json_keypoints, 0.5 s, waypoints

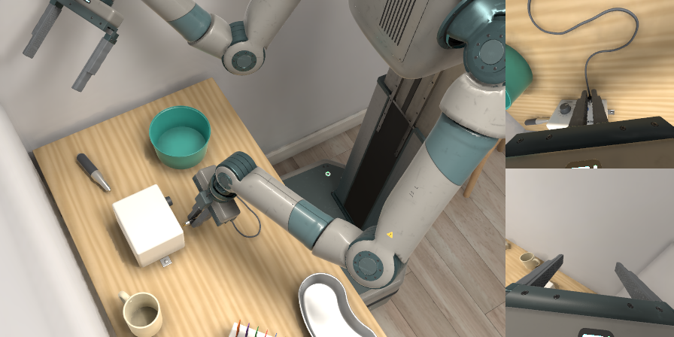R 713 -261 403, 77 39 -51, 46 -89 1, 128. L 529 13 43, 32 -16 -93, -6 98 -19, 11. Camera 737 592 1350, -27 -43 -86, -90 44 6
{"right": {"points": [621.3, -307.8, 463.8, 678.9, -195.0, 401.8, 747.6, -326.1, 403.8]}, "left": {"points": [489.8, 32.7, 154.7, 527.7, 28.1, 39.9, 529.5, -1.9, 45.7]}}

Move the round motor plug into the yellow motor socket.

{"right": {"points": [620.8, -307.3, 464.4, 678.6, -194.6, 402.4, 747.1, -325.8, 404.6]}, "left": {"points": [493.7, 49.0, 155.1, 531.9, 39.2, 41.4, 533.1, 19.6, 45.2]}}
